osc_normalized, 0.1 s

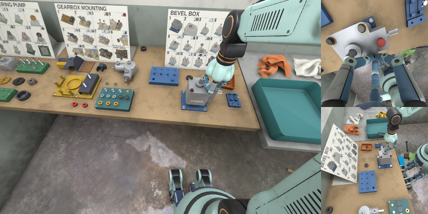R 396 -2 141, 0 0 -100, -83 -56 0, 7, tips 0 -11 146, 11 4 146, -8 8 146. Camera 48 210 560, 53 0 -85, 0 -100 0

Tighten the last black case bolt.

[0.000, 0.000, 0.000, -0.007, 0.000, -0.178, 1.00, 0.000, 0.000, 0.000, 0.000, 0.000, 0.000, 0.000, 0.000, 0.000]
